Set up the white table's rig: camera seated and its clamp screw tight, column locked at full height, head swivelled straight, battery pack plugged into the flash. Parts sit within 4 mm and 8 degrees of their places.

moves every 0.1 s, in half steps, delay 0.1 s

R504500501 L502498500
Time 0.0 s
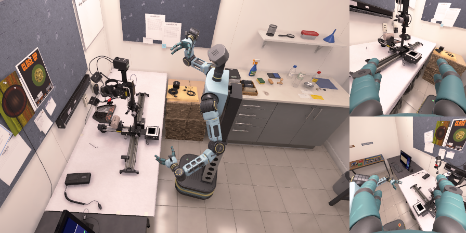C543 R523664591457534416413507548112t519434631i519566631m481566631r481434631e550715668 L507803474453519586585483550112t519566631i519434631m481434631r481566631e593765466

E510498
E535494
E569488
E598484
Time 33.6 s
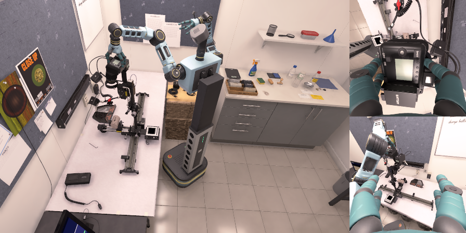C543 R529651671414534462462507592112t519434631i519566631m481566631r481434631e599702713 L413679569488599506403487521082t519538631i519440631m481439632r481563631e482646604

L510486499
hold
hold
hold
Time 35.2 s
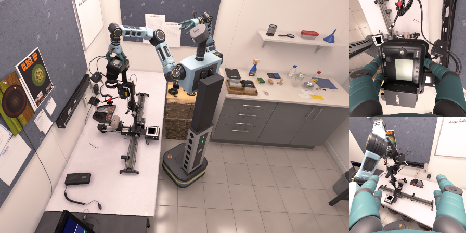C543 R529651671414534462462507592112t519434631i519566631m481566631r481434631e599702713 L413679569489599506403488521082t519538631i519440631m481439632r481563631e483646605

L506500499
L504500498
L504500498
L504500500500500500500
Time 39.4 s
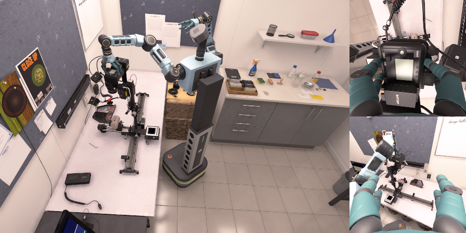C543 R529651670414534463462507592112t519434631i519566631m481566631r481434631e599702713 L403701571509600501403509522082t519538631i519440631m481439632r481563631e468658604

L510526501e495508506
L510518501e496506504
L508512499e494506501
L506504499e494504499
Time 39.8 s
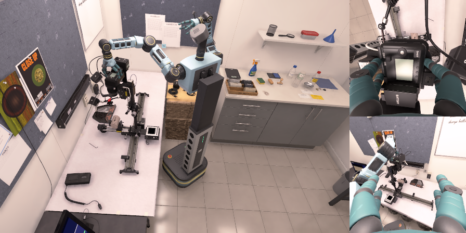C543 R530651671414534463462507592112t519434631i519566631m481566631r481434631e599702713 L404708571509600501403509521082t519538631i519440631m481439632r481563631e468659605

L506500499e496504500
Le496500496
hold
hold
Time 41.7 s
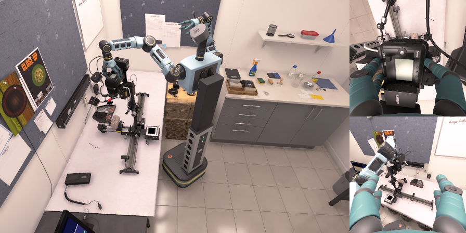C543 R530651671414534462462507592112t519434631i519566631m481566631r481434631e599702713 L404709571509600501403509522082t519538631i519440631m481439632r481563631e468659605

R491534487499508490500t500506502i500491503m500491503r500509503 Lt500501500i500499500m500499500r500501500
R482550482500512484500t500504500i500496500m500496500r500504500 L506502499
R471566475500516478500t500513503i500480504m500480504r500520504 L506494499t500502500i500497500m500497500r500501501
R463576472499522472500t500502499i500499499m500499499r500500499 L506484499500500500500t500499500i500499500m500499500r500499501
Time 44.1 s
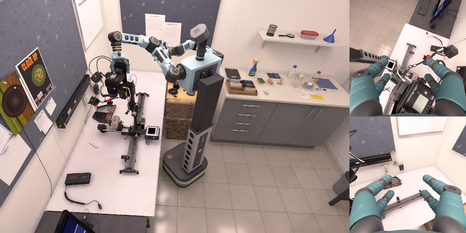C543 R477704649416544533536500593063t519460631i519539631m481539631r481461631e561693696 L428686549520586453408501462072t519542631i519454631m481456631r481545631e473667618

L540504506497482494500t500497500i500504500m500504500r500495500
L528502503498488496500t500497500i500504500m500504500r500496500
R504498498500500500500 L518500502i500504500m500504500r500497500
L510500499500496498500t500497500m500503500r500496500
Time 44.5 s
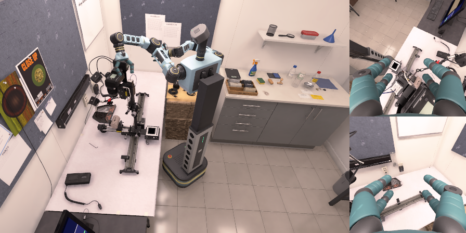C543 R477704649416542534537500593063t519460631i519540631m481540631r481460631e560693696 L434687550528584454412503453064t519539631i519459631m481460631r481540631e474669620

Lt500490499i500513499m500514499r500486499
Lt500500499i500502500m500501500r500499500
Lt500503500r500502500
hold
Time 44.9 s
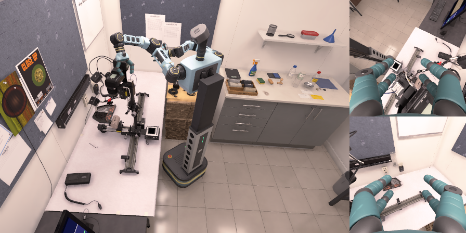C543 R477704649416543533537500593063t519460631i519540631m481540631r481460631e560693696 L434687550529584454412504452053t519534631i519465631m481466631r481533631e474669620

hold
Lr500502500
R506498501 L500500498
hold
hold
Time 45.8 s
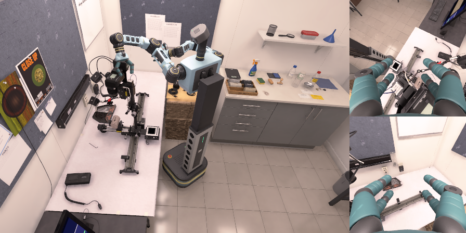C543 R477704649416543533537500593063t519460631i519540631m481540631r481460631e560693696 L434687550529584454412504452060t519538631i519462631m481462631r481538631e473669619

B482514507
R505498491 B469523511
B459530514
B454533516
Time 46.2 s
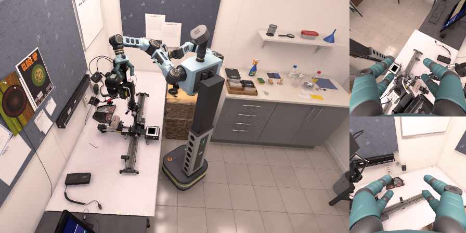C543 R477704634415543531534500594064t519460631i519540631m481540631r481460631e558692681 L436687534530584454414503450060t519538631i519462631m481462631r481538631e473669602

B455533517
B460529514
R501502518 B470523511
B483513506
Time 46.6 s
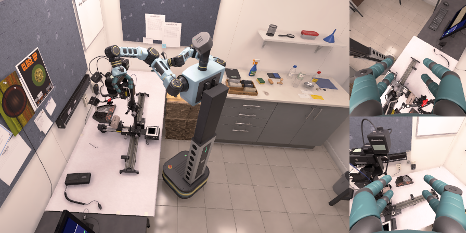C543 R476704604414542528530499595064t519460631i519540631m481540631r481460631e556693660 L439688502532584457416504446060t519538631i519462631m481462631r481538631e474669578

B493507503
B492510504
B483522509
B472534513
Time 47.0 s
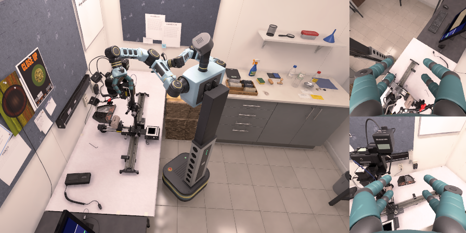C543 R475704603413543526529501596064t519460631i519540631m481540631r481460631e553693653 L440686501532583455417503445060t519538631i519462631m481462631r481538631e473669569

B466542516
B463545518
B465543518
B470536514
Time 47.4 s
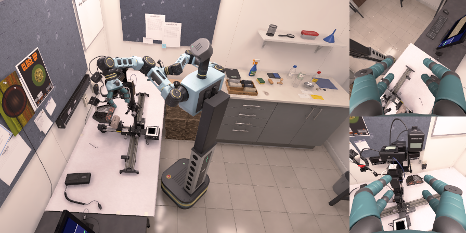C543 R469703567412542522524499597064t519460631i519540631m481540631r481460631e545692628 L439688462535584459420504440060t519538631i519462631m481462631r481538631e469669540

B479525510
B490512505
hold
hold
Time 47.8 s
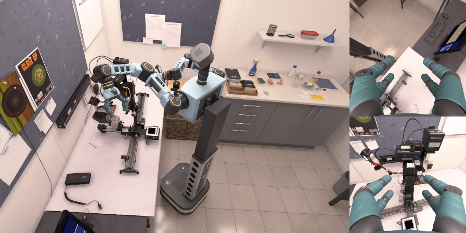C543 R468704560412542520522500597064t519460631i519540631m481540631r481460631e544693620 L440687455535584459421504439060t519538631i519462631m481462631r481538631e469669531

hold
hold
hold
hold
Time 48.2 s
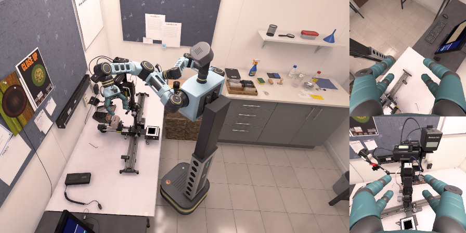C543 R468704560412543520522500598064t519460631i519540631m481540631r481460631e543693619 L440687455536584459421504439060t519538631i519462631m481462631r481538631e468669530

hold
hold
hold
hold
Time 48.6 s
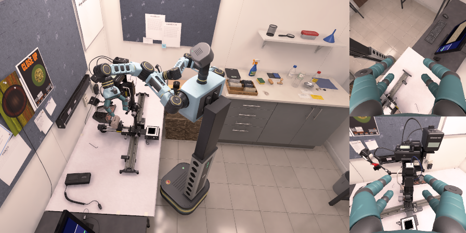C543 R468704560412543520522500598064t519460631i519540631m481540631r481460631e543693619 L440687455535584459421504439060t519538631i519462631m481462631r481538631e468669530

hold
hold
hold
R504502501 L506502502
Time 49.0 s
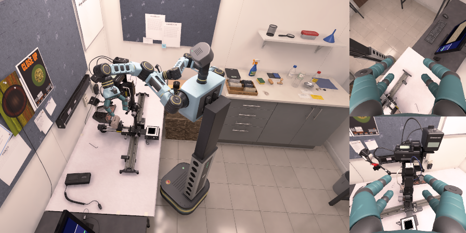C543 R468704559412543520522500598064t519460631i519540631m481540631r481460631e543693619 L440687455536584459421504439060t519538631i519462631m481462631r481538631e468669530

R505512503e501516502 L505512503e500516500
R505528503e500530500 L505526503e498530499
R504544501e500544500 L504542501e498544499
R502556499e500552500 L502556499e498554501
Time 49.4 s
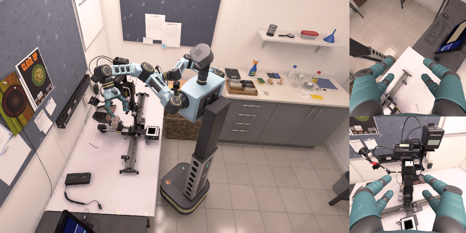C543 R468708560412543520522500598064t519460631i519540631m481540631r481460631e543696619 L440691455535584459421504439060t519538631i519462631m481462631r481538631e468673530

R502562499e499558502 L502562499e499558502
R504562499e501560502 L504562499e499560502
R504558501e501558502 L506556502e499558502
R506550502e500554500 L506550502e498554499
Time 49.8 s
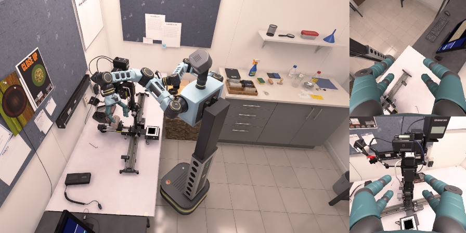C543 R468718560412543520522500598064t519460631i519540631m481540631r481460631e543706620 L440702455536584459421504439060t519538631i519462631m481462631r481538631e468682531

R504550501e500552500 L504548501e498552499
R504548499e500550500 L504548499e499552498
R502552499e500554500 L504552499e498556499
R504550499e500554500 L504550499e499554498
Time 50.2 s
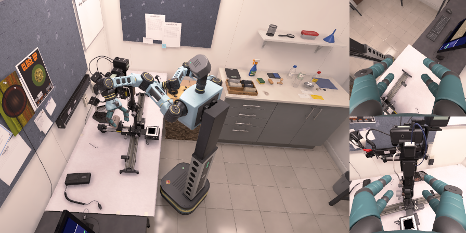C543 R468727560412543520522500598064t519460631i519540631m481540631r481460631e543715619 L440710455535584459421504439060t519538631i519462631m481462631r481538631e468691531

R504552501e500556500 L504552501e500554500
R504552501e502554501 L504550501e500554500
R504552501e500554500 L504552501e498556499
R504550501e500554500 L504550499e498554499
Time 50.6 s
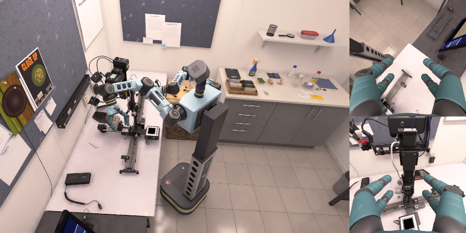C543 R468736560412543520522500598064t519460631i519540631m481540631r481460631e543724619 L440719455535584459421504439060t519538631i519462631m481462631r481538631e468700531

R504548499e500552500 L504548499e498552499
R504542499e500548500 L504542499e499546498
R504530499e500538500 L504530501e499538496
hold
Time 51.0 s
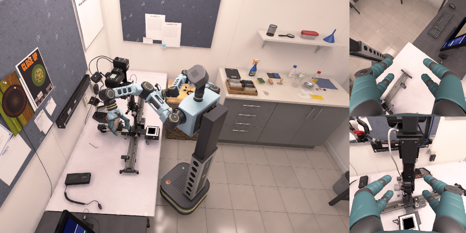C543 R468743560412543520522500598064t519460631i519540631m481540631r481460631e543732619 L440726455536584459421504439060t519538631i519462631m481462631r481538631e468708531

hold
L504500499
hold
hold
hold
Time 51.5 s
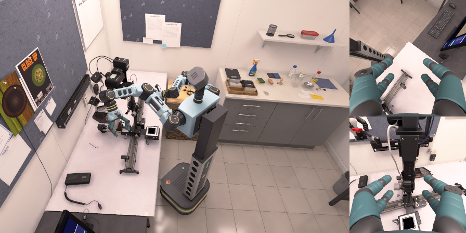C543 R468744560412543520522500598064t519460631i519540631m481540631r481460631e543733619 L440727455536584459421504439060t519538631i519462631m481462631r481538631e468709530

R493504504 L502504494496500499500t500499500
R481510507t500501500i500498500m500498500r500502500 L501508488493498496500i500501500m500501500r500499500
R460520512t500505500i500492500m500492500r500507500 L500516475483496493500t500495499i500508499m500508499r500492499
R444528516t500501500i500499500m500499500r500501500 L499524465476496489500t500497500i500503500m500503500r500497500
R430536520t500507499i500490499m500490499r500511499 L496532453469494485500t500491499i500513498m500513498r500487498
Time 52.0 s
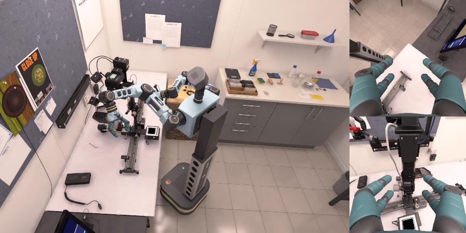C543 R463746561412543520522500597058t519462631i519536631m481536631r481463631e542734619 L440729453538581455422502438054t519536631i519465631m481465631r481535631e466713530

R424538521t500501500i500501500m500501500r500499500 L496536447465494482500t500499500i500501500m500501500r500499500
R426538521r500499500 L494536447462492481500i500499500m500499500r500501500
R428536520t500500501i500502500m500502500r500498500 L493534448459494483500t500501501i500497501m500497501r500503501
R437532518 L490532452457494482500
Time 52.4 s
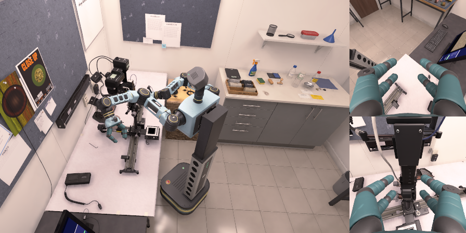C543 R450752565412543520523500597055t519464631i519535631m481535631r481465631e540737617 L438734444548566442424497435049t519533631i519469631m481469631r481532631e461724529

R444528514 L490530454457494482500t500500501
R455522513t500506499i500490499m500490499r500510499 L488526460460492481500t500494499i500510499m500510499r500490499
R464518509t500505499i500495500m500495500r500505500 L487524463460492481500t500496500i500503500m500503500r500496500
R478512506t500513497i500481496m500481496r500519496 L486522467460492481500t500489497i500516496m500516496r500484496
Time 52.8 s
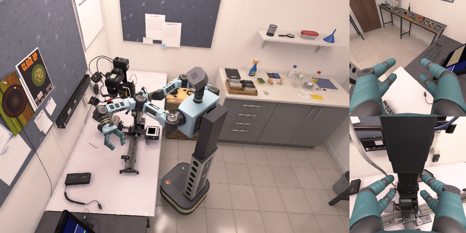C543 R441757567412543520522500597048t519468631i519532631m481532631r481468631e538739614 L436739436557545431426490433043t519530631i519471631m481471631r481529631e457737525

Rt500504500i500497500m500497500r500503500 L485520471459492483500t500499500i500501500m500501500r500500501
Rt500508498i500487497m500487497r500513497 L483520477459492483500t500500501i500499500m500499500
Rt500517495i500472490m500472490r500528490 L480520482460494481500t500502501i500496501m500496501r500504501
Rt500529487i500457476m500457476r500544476 L479518486463494482500r500502500
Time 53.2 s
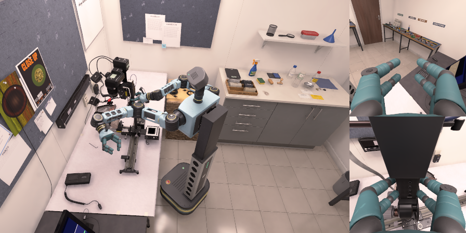C543 R439758568412543520522500597036t519474630i519526630m481526630r481474630e538739613 L433742431564521426428482433036t519527631i519475630m481475630r481525631e455749520

Rt500533484i500452468m500452468r500549468 L480514490467494485500t500499499i500501500m500501500r500498499
Rt500534482i500450464m500450464r500550464 L485508494474496489500t500499500i500500501m500500501r500499500
L491506495481498493500
Rt500534482i500449463r500550463 Lr500501500
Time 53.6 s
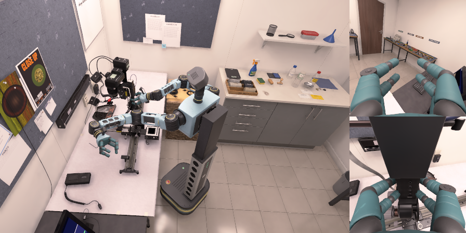C543 R439758568412543520522500597033t519476629i519525630m481525630r481476630e538739613 L430744430567502426428476435035t519526631i519475631m481475631r481525631e454757514

hold
hold
hold
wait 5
L507494504498496499500
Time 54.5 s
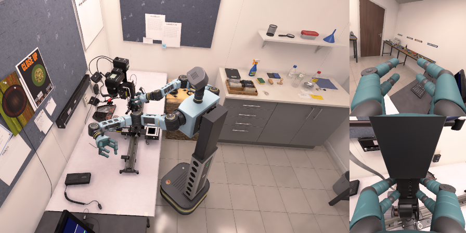C543 R439758568412543520523500597032t519476629i519525630m481525630r481476630e538739613 L429744429567499426428475435035t519526631i519474631m481474631r481526631e454757514

L514488510492494498500
L524478519486488498500
L534468528478484496500i500502499m500501499
L541458538472478497500t500499500i500501500r500499501
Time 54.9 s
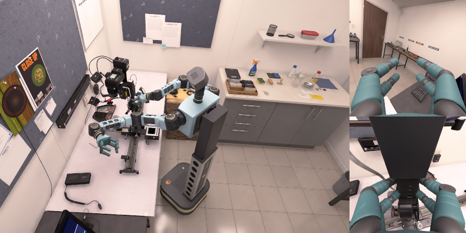C543 R439758568412543520523500597032t519476629i519525630m481525630r481476630e538739613 L432741432571494430431471433035t519526631i519475631m481475631r481526631e455759514

L548454544468474496500
L550452551464472494500r500499500
L549452555464470494500t500499500i500502500m500501500r500498500
L548454561462470494500i500500499m500500501r500499500e509524498
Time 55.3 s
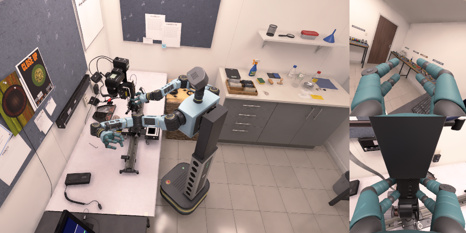C543 R439758568412543520523500597032t519476629i519525630m481525630r481476630e538739613 L440733440580479443440460430033t519525631i519476631m481476631r481525631e457763514

L545458564462470494500
L542462565462470494500i500499500
L539464569462470494500i500500501
L537468570462470494500
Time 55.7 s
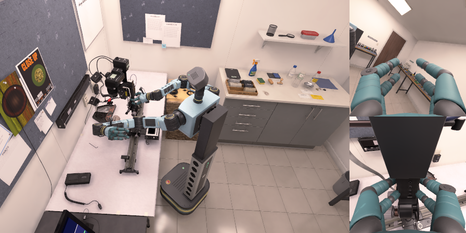C543 R439758568412543520523500597032t519476629i519525630m481525630r481476630e538739613 L447726451587467463450447431033t519524631i519475631m481475631r481524631e459768514

L534470573462470494500i500501500
L530474574462468494500
L527478576462468496500t500499500m500501500r500499500
L523482577464468496500
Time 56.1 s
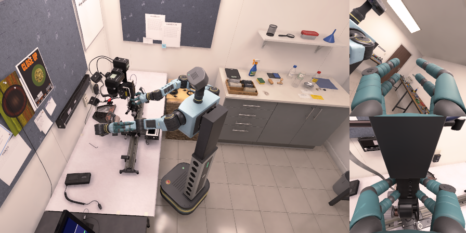C543 R439758568412543520523500597032t519476629i519525630m481525630r481476630e538739613 L452722464590458486460434436032t519524631i519476631m481476631r481524631e461772513

L521486576464470494500e517546461
L516490577462470494500e524568426
L514496578462470494500t500499500i500502500m500502500r500498500e528574404
L510502577462470494500i500501500m500501500r500499500e529562406
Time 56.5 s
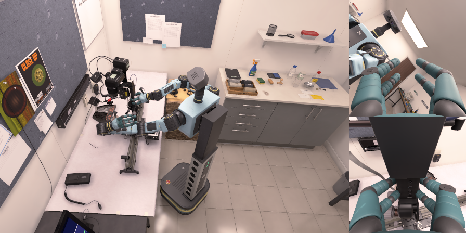C543 R439758568412543520523500597032t519476629i519525630m481525630r481476630e538739613 L455720478589455510467423446031t519523631i519477631m481477631r481523631e464782504

L506510578462472494500i500502500m500502500r500498500e529548423
L501528575461476491500i500501500m500500499r500499500e535544423
L496548569462482488500t500499500i500501500m500502500r500498500e543544416
L487572563463488484500m500501500r500499500e554542390
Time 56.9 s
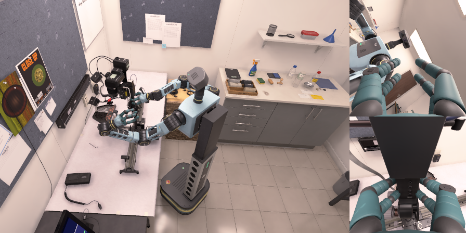C543 R439758568412543520522500597032t519476629i519525630m481525630r481476630e538739613 L455724491584456531470414459028t519522631i519478631m481478631r481522631e470790491

L482592557462492479500i500501500m500501500r500499500e560532369
Rt500533483m500450463 L480606552463496476500e555512357
L478614550463498476500m500501500r500499500e545490363
L478616550465500476500t500499500e529474384
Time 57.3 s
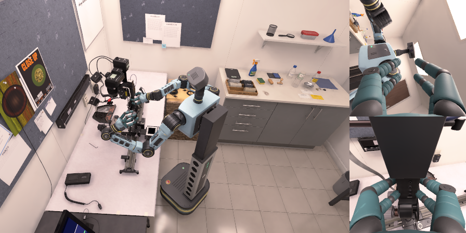C543 R439758568412543520523500597032t519476629i519525630m481525630r481476630e538739613 L451740500577453542459412476027t519522631i519479631m481479631r481521631e479793470

L479616548465500476500i500501500e511466412
L480608544468500479500t500496499i500506498m500506498r500494498e500468440
L483596539472500482500t500499500i500501500m500501500r500499500e493474463
L488572530478500488500r500501500e491480479
